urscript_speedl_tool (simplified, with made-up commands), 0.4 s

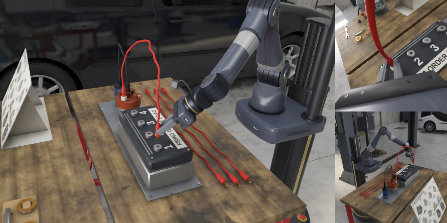R -3 574 912, -71 70 2, 3 0 100, 15. Base. Camera 779, 2 49 87, 100 -3 0

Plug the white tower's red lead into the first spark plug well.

speedl(in_tool([-0.006, 0.000, 0.007, 0.00, 0.01, 0.00]), a=5)
rq_move(254)
set_base([0.000, 0.000, 0.000])
